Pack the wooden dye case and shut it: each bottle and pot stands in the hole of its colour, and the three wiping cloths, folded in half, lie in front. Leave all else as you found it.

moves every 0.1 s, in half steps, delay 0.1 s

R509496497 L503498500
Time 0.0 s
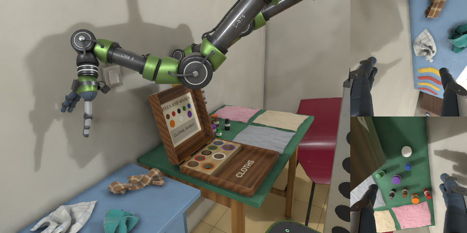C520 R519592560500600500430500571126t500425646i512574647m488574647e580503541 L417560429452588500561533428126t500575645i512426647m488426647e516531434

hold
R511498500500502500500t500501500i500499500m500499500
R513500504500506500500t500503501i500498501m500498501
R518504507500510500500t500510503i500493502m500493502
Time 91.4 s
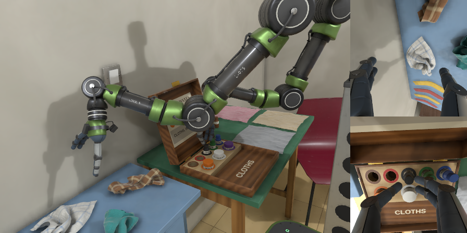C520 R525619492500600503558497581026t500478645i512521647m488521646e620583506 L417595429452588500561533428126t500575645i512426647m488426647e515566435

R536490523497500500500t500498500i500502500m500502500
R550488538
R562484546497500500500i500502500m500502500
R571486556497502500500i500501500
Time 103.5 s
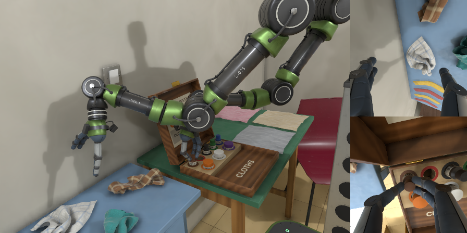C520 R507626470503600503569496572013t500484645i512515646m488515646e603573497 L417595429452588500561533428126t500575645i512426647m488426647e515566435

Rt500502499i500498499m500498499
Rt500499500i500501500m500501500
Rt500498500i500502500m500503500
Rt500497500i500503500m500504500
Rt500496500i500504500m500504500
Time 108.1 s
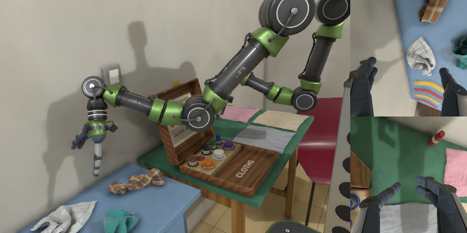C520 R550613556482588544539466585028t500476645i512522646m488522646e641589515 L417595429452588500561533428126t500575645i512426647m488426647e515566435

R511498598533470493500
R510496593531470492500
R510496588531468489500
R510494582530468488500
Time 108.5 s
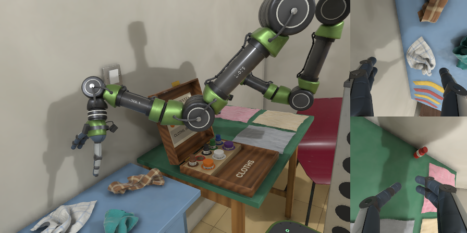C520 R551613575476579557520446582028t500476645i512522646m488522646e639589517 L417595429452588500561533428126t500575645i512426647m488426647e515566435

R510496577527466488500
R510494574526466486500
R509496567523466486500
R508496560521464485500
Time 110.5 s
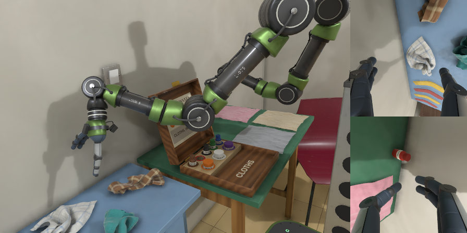C520 R548612606445568548427433513028t500476645i512522646m488522646e631584529 L417595429452588500561533428126t500575645i512426647m488426647e515566435

R490502498509462480500
R490502496510462479500
R489502494510462479500
R489502494510462479500
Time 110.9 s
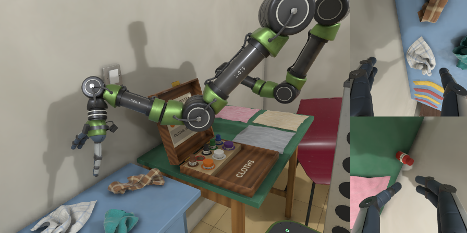C520 R546613605444573539419442492028t500476645i512522646m488522646e628583530 L417595429452588500561533428126t500575645i512426647m488426647e515566435

R490502493507462479500
R492502491507462479500
R492500491507462479500
R492500491509462478500
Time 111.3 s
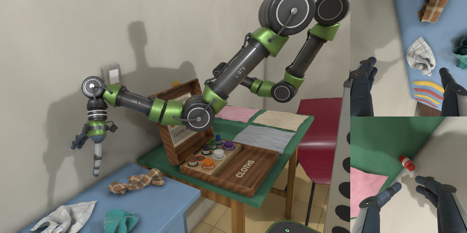C520 R544613604446578530417454470028t500476645i512522646m488522646e626582531 L417595429452588500561533428126t500575645i512426647m488426647e515566435

R493500490507462476500
R495502489507464476500
R493500487507464476500
R495500489507464476500
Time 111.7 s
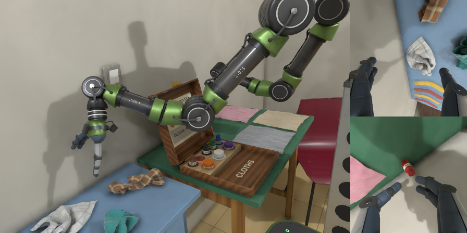C520 R542614602451585522420467450028t500476645i512522646m488522646e623581532 L417595429452588500561533428126t500575645i512426647m488426647e515566435

R496500490507464476500
R497500491507464476500
R497498491509464475500
R497496491507464473500
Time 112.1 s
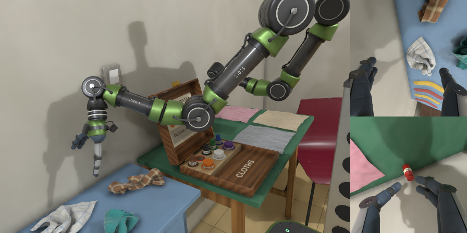C520 R541614600460590516429481433028t500476645i512522646m488522646e621580532 L417595429452588500561533428126t500575645i512426647m488426647e515566435

R499496493507466473500
R497500494506468475500
R493506498505470479500
R487512507505474482500
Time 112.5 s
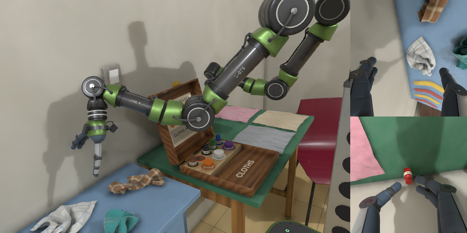C520 R540614599472595513442494419028t500476645i512522646m488522646e617578532 L417595429452588500561533428126t500575645i512426647m488426647e515566435

R480518514503478486500
R477524519503482489500
R474524522500484492500
R476524521500486494500
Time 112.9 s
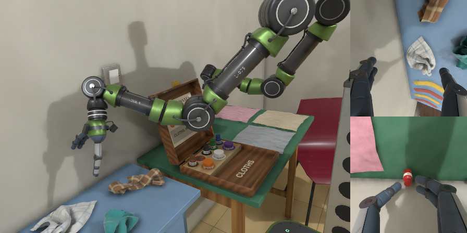C520 R537618601479597511453500412028t500476645i512522646m488522646e613575534 L417595429452588500561533428126t500575645i512426647m488426647e515566435

R479520518500488494500
R484518515
R489510511500494497500
R494508508
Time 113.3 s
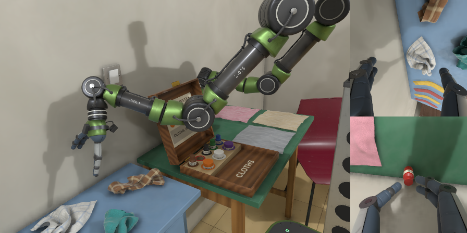C520 R533621604481598510459501409028t500476645i512522646m488522646e610572537 L417595429452588500561533428126t500575645i512426647m488426647e515566435

hold
hold
hold
hold
R501502499
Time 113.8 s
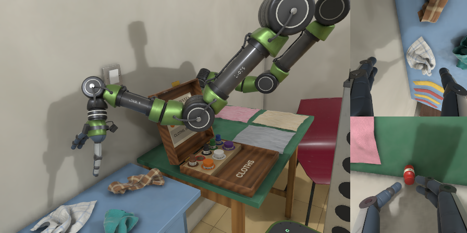C520 R532622605482598509460501408028t500476645i512522646m488522646e609571538 L417595429452588500561533428126t500575645i512426647m488426647e515566435

R501506499
R501512499
R503514500
R503518500
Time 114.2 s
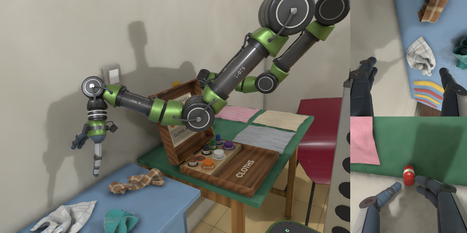C520 R532624605482598509460501408028t500476645i512522646m488522646e609571537 L417595429452588500561533428126t500575645i512426647m488426647e515566435

R501518499
R501516499
R501512499
hold
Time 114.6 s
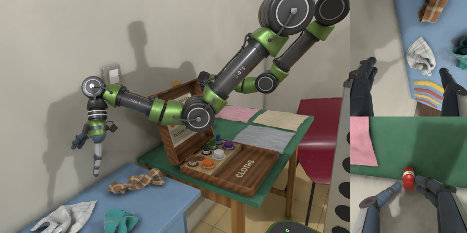C520 R532627605482598509460501408028t500476645i512522646m488522646e609571537 L417595429452588500561533428126t500575645i512426647m488426647e515566435

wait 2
Rt500503500i500496500m500497500
Rt500504500m500496500
Ri500496500
Rt500504500i500495500m500496500
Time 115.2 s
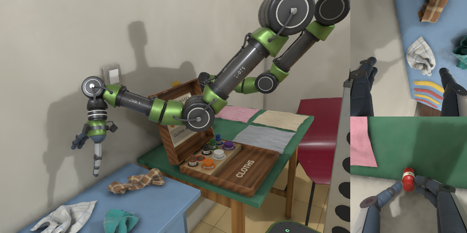C520 R532628605482598509460501408023t500479645i512519646m488520646e609571537 L417595429452588500561533428126t500575645i512426647m488426647e515566435

Rt500504500m500496500
Rt500504500i500496500m500496500
Rt500499500i500498500m500496500
Ri500501500m500496500
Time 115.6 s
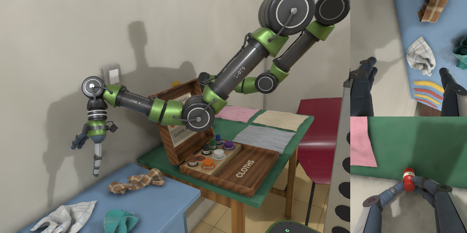C520 R532628605482598509460501408016t500482645i512516647m488516646e609571537 L417595429452588500561533428126t500575645i512426647m488426647e515566435

Rt500504499i500497499m500498499
Rt500509497i500494498m500497498
Rt500508498i500495499m500498499
Rm500496499
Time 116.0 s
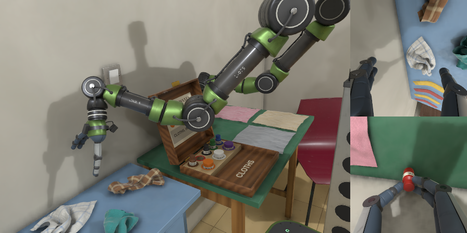C520 R532628605482598509460501408015t500483645i512515646m488515646e609571537 L417595429452588500561533428126t500575645i512426647m488426647e515566435

Rt500506498i500494498
Rt500507498m500494498
Ri500493498
hold
Ri500493497
hold
Rt500508497m500494498
R503498500
R503496500i500492498
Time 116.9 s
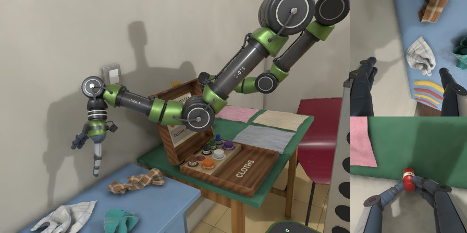C520 R532628605482598509460501408014t500484645i512515646m488515646e609571537 L417595429452588500561533428126t500575645i512426647m488426647e515566435

R504490499
R504484499
R507478493500498500500i500492497m500493498
R512474486500494500500
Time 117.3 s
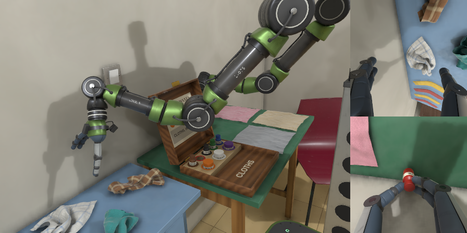C520 R532626605482598509460501408014t500484645i512515647m488515646e609572537 L417595429452588500561533428126t500575645i512426647m488426647e515566435

R519468473500488500500
R525462462500482500500t500509497m500493497
R533460448500476500500i500492497
R538460438500470500500i500491497
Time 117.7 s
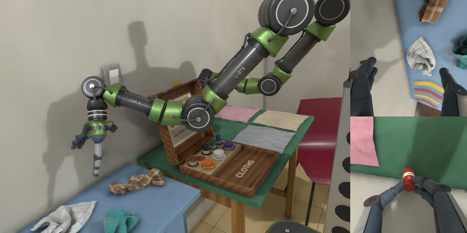C520 R535621600481598508467501406014t500484645i512515647m488515646e614576533 L417595429452588500561533428126t500575645i512426647m488426647e515566435

R541462430500466500500
R542464426500464500500
R542466423500464500500
R539470420500464500500
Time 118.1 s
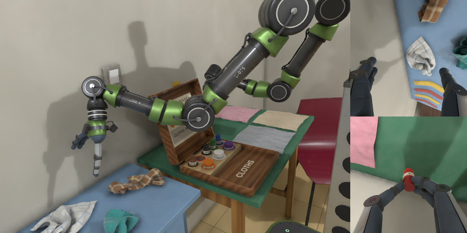C520 R541614588480598505486502401014t500484645i512515647m488515646e624583526 L417595429452588500561533428126t500575645i512426647m488426647e515566435

R538474416500464500500
R538480413497464500500
R537484409497462500500
R537484409499462499500
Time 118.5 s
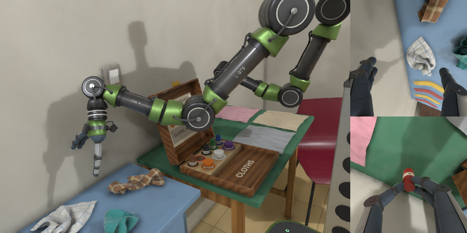C520 R547610574479598500507502400014t500484645i512515647m488515646e634587519 L417595429452588500561533428126t500575645i512426647m488426647e515566435

R535484407500464500500
R535484407500464500500
R534486406499464501500
R531488406499464501500
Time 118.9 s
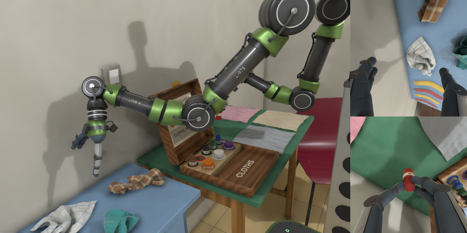C520 R553608558480598496529502404014t500484645i512515647m488515646e643590512 L417595429452588500561533428126t500575645i512426647m488426647e515566435

R525488406500468500500
R517490403499470499500
R507492401499474499500
R500494400497476500500
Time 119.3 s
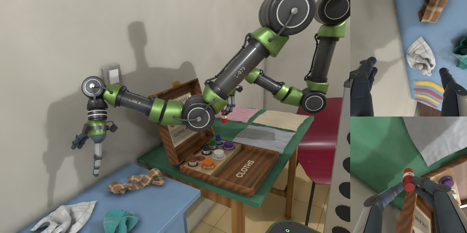C520 R556606541481598492546502411014t500484645i512515647m488515646e650591509 L417595429452588500561533428126t500575645i512426647m488426647e515566435

R494496399499476501500
R494496399499478501500
R490496401500478500500
R483496402500480500500
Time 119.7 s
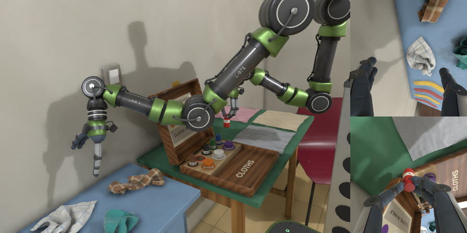C520 R555605524482598490558502419014t500484645i512515647m488515646e652591507 L417595429452588500561533428126t500575645i512426647m488426647e515566435

R470496406497482500500
R459498412497486500500
R448498417497488500500
R440498421500490500500
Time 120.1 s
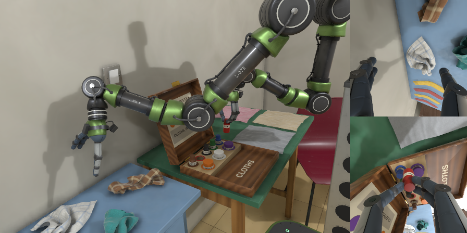C520 R550605508484598488566501425014t500484645i512515647m488515646e646590506 L417595429452588500561533428126t500575645i512426647m488426647e515566435

R436498423499490501500
R436498423499492501500
R436500428499492501500
R436500434500492500500
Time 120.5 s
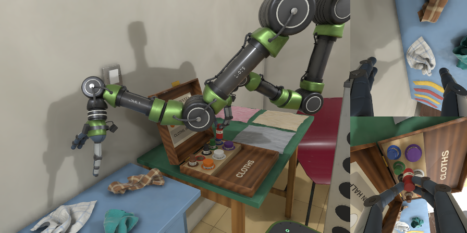C520 R539605494485598487570501429014t500484645i512515647m488515646e635588502 L417595429452588500561533428126t500575645i512426647m488426647e515566435

R434504444
R436508454
R438512465499498501500
R442514475
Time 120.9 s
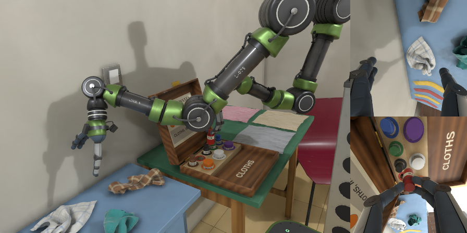C520 R527606485486598486572501431014t500484645i512515647m488515646e625585499 L417595429452588500561533428126t500575645i512426647m488426647e515566435

R451518481
R462522487
R475524491
R486528497
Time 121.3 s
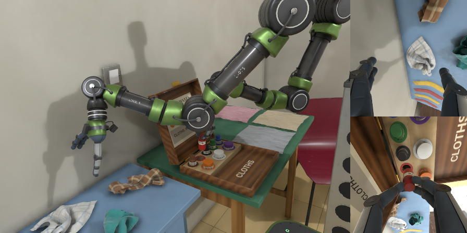C520 R518610482486598486573501431014t500484645i512515647m488515646e619582497 L417595429452588500561533428126t500575645i512426647m488426647e515566435

R493528498
R499530501
R499526501
R500522503
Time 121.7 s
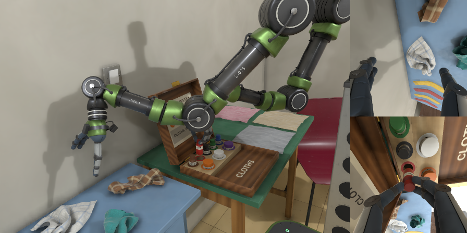C520 R517616481485598486573501431014t500484645i512515647m488515646e619582497 L417595429452588500561533428126t500575645i512426647m488426647e515566435

R500514500i500490496
R501510501
hold
hold
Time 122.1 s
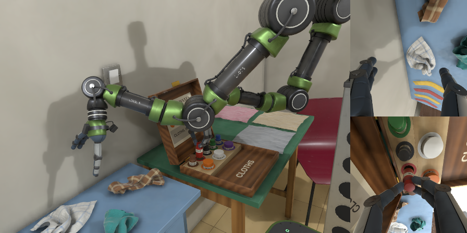C520 R516618482485598486573501431014t500484645i512515647m488515646e620582497 L417595429452588500561533428126t500575645i512426647m488426647e515566435

hold
R501500499501500499500
R501500499501500496500
R501500499503500492500
R501502499503500492500
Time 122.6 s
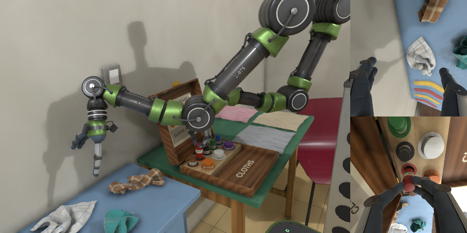C520 R516618482487598486573500431014t500484645i512515647m488515646e618582497 L417595429452588500561533428126t500575645i512426647m488426647e515566435

R501504499
R501504499
R503506500
R503506500
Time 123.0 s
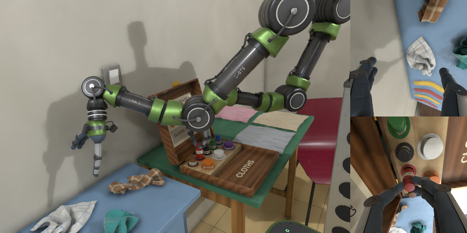C520 R516619481490599487573499431014t500484645i512515647m488515646e617581497 L417595429452588500561533428126t500575645i512426647m488426647e515566435

R503510500
R503510500
R503512500
R503512500
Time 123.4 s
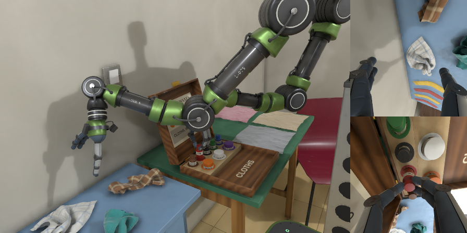C520 R516621481490599487573499431014t500484645i512515647m488515646e617581497 L417595429452588500561533428126t500575645i512426647m488426647e515566435

R503512500
R503514500
R503514500
R503512500
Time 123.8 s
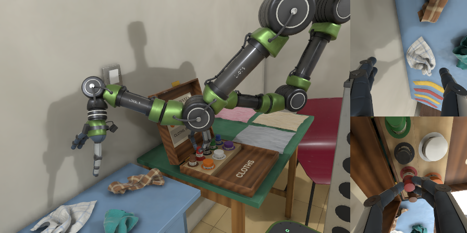C520 R516624481490599487573499431014t500484645i512515647m488515646e618582497 L417595429452588500561533428126t500575645i512426647m488426647e515566435

R503510500
R503510500
hold
hold
